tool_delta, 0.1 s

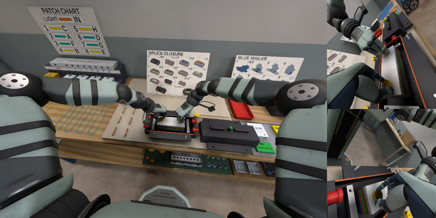R 99 487 338, 0 100 -2, -91 0 -42, 6, tips 3 27 103, 15 53 105, 6 38 53, -9 36 47. L -14 486 353, 1 100 1, -89 1 -45, 9, tips 17 -24 104, 13 -53 105, 6 -38 53, -8 -36 47. Base. Head 6 49. Camera 582, 0 75 66, 100 0 0

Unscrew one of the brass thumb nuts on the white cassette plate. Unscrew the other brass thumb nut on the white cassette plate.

R497500499500499500494t511530486i503469483m500500500r500500500 L504500500500501500491t506467484i507530484m500500500r500500500 B500500500
